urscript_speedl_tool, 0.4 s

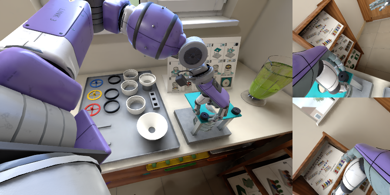R 331 406 -213, 61 0 79, 79 0 -61, 96, tips 15 -12 123, 21 106 124, 4 106 125, -13 107 122. L 205 334 236, 0 100 1, -88 -1 47, 29, tips 15 -25 124, 24 -69 126, 6 -69 125, -10 -41 64. Base. Head 50 46. Camera 500, 0 72 69, 100 0 0

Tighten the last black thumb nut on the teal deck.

speedl(in_tool([0.000, 0.000, 0.000, 0.00, 0.00, 0.00]), a=5) # right
rq_move(0) # right
set_thumb([0.000, 0.000, 0.000]) # right
set_index([0.000, 0.000, 0.000]) # right
set_middle([0.000, 0.000, 0.000]) # right
set_ring([0.000, 0.000, 0.000]) # right
speedl(in_tool([0.003, 0.002, 0.000, -0.02, 0.01, -1.26]), a=5) # left
rq_move(179) # left
set_thumb([0.000, 0.000, 0.000]) # left
set_index([0.000, 0.000, 0.000]) # left
set_middle([0.000, 0.000, 0.000]) # left
set_ring([0.000, 0.000, 0.000]) # left
set_base([0.000, 0.000, 0.000])
set_head([0.00, 0.00])
